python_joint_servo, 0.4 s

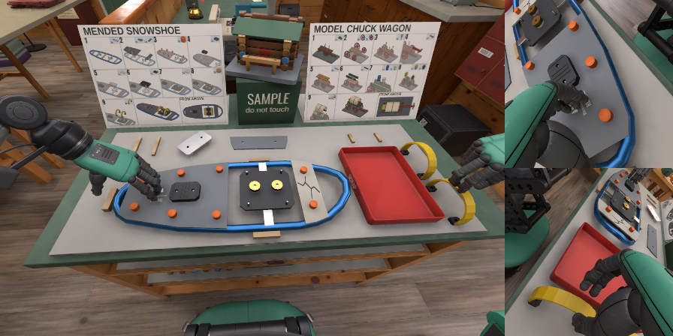R joints 112 95 -107 85 125 -93 -100, 353 -500 921, 0 0 -100, 1 100 0, 29, tips 16 25 124, 23 69 126, 6 69 125, -10 42 58, -22 41 53. L joints 32 64 -23 116 89 -89 -54, 397 265 883, 0 23 -97, 0 97 23, 96, tips 15 12 123, 21 -106 124, 4 -106 125, -13 -107 122, -28 -104 102. Torso joints 230. Base. Head -3 43. Camera 140 -6 1275, 63 -4 -78, -6 -100 1
right.servo_j([1.948, 1.666, -1.874, 1.476, 2.189, -1.622, -1.754])
right.gripper.move(0.029)
right.move_thumb(0.016, 0.025, 0.124)
right.move_index(0.023, 0.069, 0.126)
right.move_middle(0.006, 0.069, 0.125)
right.move_ring(-0.010, 0.042, 0.058)
right.move_little(-0.022, 0.041, 0.053)
left.servo_j([0.554, 1.124, -0.394, 2.026, 1.562, -1.555, -0.944])
left.gripper.move(0.096)
left.move_thumb(0.015, 0.012, 0.123)
left.move_index(0.021, -0.106, 0.124)
left.move_middle(0.004, -0.106, 0.125)
left.move_ring(-0.013, -0.107, 0.122)
left.move_little(-0.028, -0.104, 0.102)
torso.move(0.230)
base.move(0.000, 0.000, 0.000)
head.move(-0.061, 0.751)

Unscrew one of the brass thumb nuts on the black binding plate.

right.servo_j([2.073, 1.783, -1.915, 1.832, 2.076, -1.302, -1.137])
right.gripper.move(0.032)
right.move_thumb(0.015, 0.023, 0.124)
right.move_index(0.023, 0.070, 0.126)
right.move_middle(0.006, 0.070, 0.125)
right.move_ring(-0.010, 0.041, 0.064)
right.move_little(-0.022, 0.039, 0.058)
left.servo_j([0.565, 1.109, -0.428, 2.018, 1.518, -1.568, -0.932])
left.move_middle(0.002, -0.113, 0.125)
torso.move(0.231)
